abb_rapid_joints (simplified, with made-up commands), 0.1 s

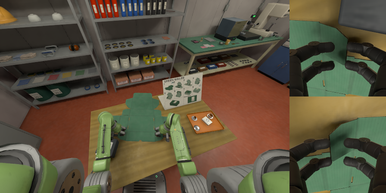R joints -6 -38 62 72 151 116 58, 388 -124 38, 1 17 -99, 0 99 17, 20, tips 18 -18 130, 18 17 131, -18 17 131, -18 -18 130. L joints 9 -27 43 86 56 -129 -51, 388 205 39, 1 -16 -99, 0 99 -16, 18, tips 18 21 131, 18 -13 129, -18 -13 129, -18 21 131. Torso joints 794. Base. Camera 108 1 818, 66 1 -76, 2 -100 0
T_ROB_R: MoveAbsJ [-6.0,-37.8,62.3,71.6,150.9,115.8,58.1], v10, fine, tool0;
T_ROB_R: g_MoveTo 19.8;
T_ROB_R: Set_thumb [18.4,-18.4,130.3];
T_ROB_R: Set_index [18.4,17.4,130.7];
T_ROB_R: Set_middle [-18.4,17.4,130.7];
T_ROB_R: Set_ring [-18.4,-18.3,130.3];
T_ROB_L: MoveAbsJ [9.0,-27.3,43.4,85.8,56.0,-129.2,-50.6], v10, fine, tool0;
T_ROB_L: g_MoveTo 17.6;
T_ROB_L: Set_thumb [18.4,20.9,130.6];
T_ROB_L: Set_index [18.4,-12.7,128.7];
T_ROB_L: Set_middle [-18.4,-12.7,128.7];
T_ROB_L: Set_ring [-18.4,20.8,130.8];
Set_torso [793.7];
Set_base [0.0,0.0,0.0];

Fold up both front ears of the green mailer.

T_ROB_R: MoveAbsJ [-10.1,-37.9,64.3,72.6,149.4,119.3,60.8], v200, fine, tool0;
T_ROB_R: g_MoveTo 12.3;
T_ROB_R: Set_thumb [18.4,-10.6,127.3];
T_ROB_R: Set_index [18.4,18.1,130.8];
T_ROB_R: Set_middle [-18.4,18.1,130.8];
T_ROB_R: Set_ring [-18.4,-10.5,127.2];
T_ROB_L: MoveAbsJ [4.9,-29.5,47.5,86.2,58.8,-132.3,-43.9], v200, fine, tool0;
T_ROB_L: g_MoveTo 17.0;
T_ROB_L: Set_thumb [18.4,17.1,129.9];
T_ROB_L: Set_index [18.4,-15.7,129.7];
T_ROB_L: Set_middle [-18.4,-15.7,129.7];
T_ROB_L: Set_ring [-18.4,17.0,129.9];
Set_base [0.2,0.0,0.0];
